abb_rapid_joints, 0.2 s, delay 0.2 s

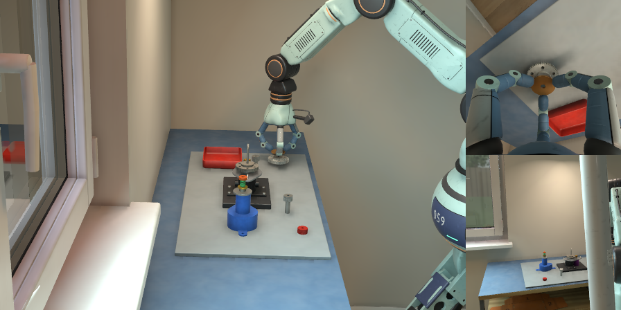R joints 50 40 91 10 44 -67, 329 -427 43, 0 0 -100, 98 17 0, 33, tips 0 -25 133, 21 12 132, -21 12 133. Torso joints 241. Base. Camera 1174 1484 781, -33 -88 -34, -94 34 3
MoveAbsJ [50.2,39.5,91.0,10.2,43.8,-67.2], vmax, fine, tool0;
g_MoveTo 33.3;
Set_thumb [0.0,-25.3,132.7];
Set_index [21.1,12.0,132.4];
Set_middle [-21.2,12.2,132.7];
Set_torso [240.8];
Set_base [0.0,0.0,0.0];

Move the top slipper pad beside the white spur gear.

MoveAbsJ [50.0,40.8,91.2,10.4,42.2,-67.9], vmax, fine, tool0;
g_MoveTo 30.4;
Set_thumb [0.0,-25.3,132.3];
Set_index [20.6,11.9,131.9];
Set_middle [-20.7,12.1,132.2];
Set_base [0.0,0.1,0.0];
